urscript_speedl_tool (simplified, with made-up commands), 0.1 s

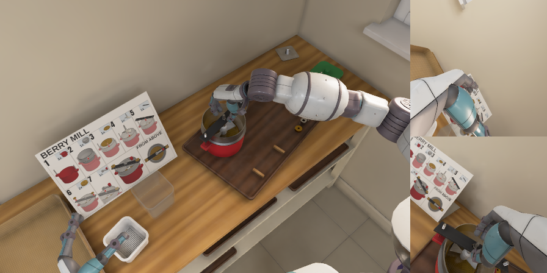R 49 961 765, -4 100 2, -76 -4 65, 35, tips 21 30 153, 33 85 155, 9 85 154. L -282 801 278, 37 -8 93, 92 -12 -38, 119, tips 21 13 152, 30 -130 154, 6 -130 154. Base. Camera 1146, -2 82 57, 100 2 0

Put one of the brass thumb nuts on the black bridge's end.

right: speedl(in_tool([-0.122, 0.024, -0.124, -0.09, -0.05, -0.14]), a=5)
right: rq_move(171)
right: set_thumb([0.000, 0.000, 0.000])
right: set_index([0.001, 0.001, -0.010])
right: set_middle([0.000, 0.000, 0.000])
left: speedl(in_tool([0.000, 0.000, 0.000, 0.00, 0.00, 0.00]), a=5)
left: rq_move(0)
left: set_thumb([0.000, 0.000, 0.000])
left: set_index([0.000, 0.000, 0.000])
left: set_middle([0.000, 0.000, 0.000])
set_base([0.000, 0.000, 0.00])
